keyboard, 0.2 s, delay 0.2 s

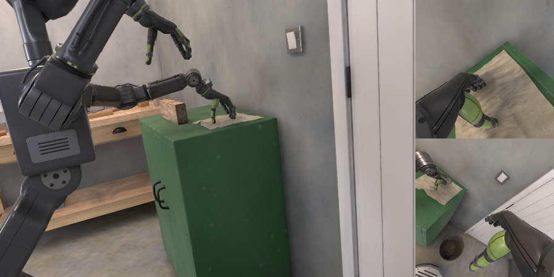R -119 -21 1019, 0 100 0, 94 0 35, 96, tips 15 -12 123, 21 106 124, 4 106 125, -13 107 122, -28 104 102. L 35 258 1416, 2 100 0, -90 2 -43, 80, tips 15 3 124, 21 -92 125, 4 -91 125, -12 -93 122, -28 -93 108. Camera 1172, -3 23 97, 99 14 0

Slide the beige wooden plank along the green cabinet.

L> a2 r9 w1 thumb 0 -1 1 index 0 -1 0 middle 0 -3 1
